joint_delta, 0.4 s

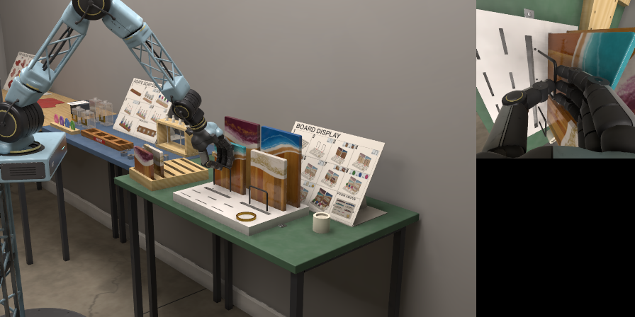R joints 21 33 25 118 32 7 -68, 750 71 147, 43 27 -86, 71 49 51, 0, tips 0 -13 175, 30 9 178, 0 10 178, -30 10 177. Torso joints 527. Base. Camera 595 -2060 812, 10 95 -29, 99 -10 0

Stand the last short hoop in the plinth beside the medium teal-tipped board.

R511512511501500497497500t500518492i500489495m500489495r500489495 B500500500
